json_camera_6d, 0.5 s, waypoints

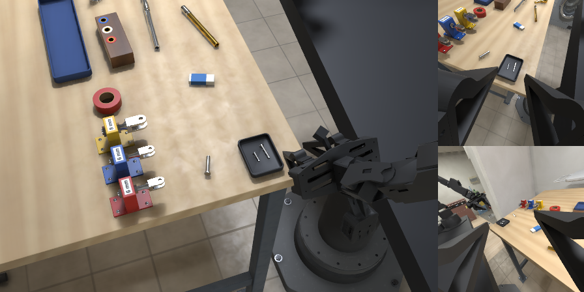R 105 -378 1001, -37 80 -48, -93 -29 23, 66. L 128 11 813, -47 -17 86, 85 -35 40, 40. Camera 789, 1 -58 -81
{"right": {"position": [0.105, -0.378, 1.001], "rotation": [-0.046, -0.533, -0.845, -0.929, -0.287, 0.231], "gripper": 0.066}, "left": {"position": [0.128, 0.011, 0.813], "rotation": [-0.230, -0.922, -0.310, 0.851, -0.345, 0.396], "gripper": 0.040}}

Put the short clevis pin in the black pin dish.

{"right": {"position": [0.105, -0.378, 1.000], "rotation": [-0.046, -0.533, -0.845, -0.929, -0.287, 0.231], "gripper": 0.066}, "left": {"position": [0.137, 0.013, 0.802], "rotation": [-0.226, -0.920, -0.319, 0.841, -0.350, 0.412], "gripper": 0.039}}
